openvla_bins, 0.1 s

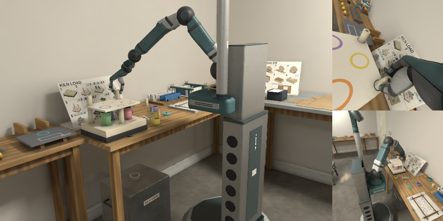R -287 -110 1702, 3 96 28, -98 -3 18, 19, tips 15 27 124, 21 61 125, 4 62 125. Base. Camera 1326, -3 -97 -25

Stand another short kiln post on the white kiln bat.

128 128 128 128 128 128 57 128 126 128 128 130 128 128 130 128 128 128 128
